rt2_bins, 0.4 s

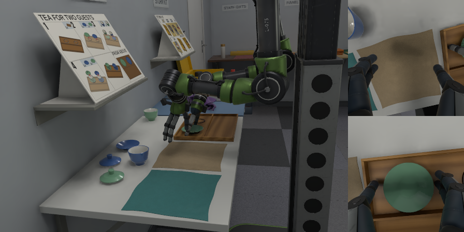R 390 -139 26, 34 -3 -94, -2 -100 2, 120, tips 0 -69 146, 12 68 147, -12 69 147. L 394 77 88, 16 -6 -99, -35 -94 0, 119, tips 0 69 146, 12 -68 147, -12 -68 147. Base. Camera 93 1190 511, 26 -92 -29, -97 -25 -7

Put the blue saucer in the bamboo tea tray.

0 127 113 152 130 132 126 29 128 131 128 128 124 128 128 123 128 150 123 125 126 121 147 12 128 128 128 128 128 128 128 128 128 128 128 128
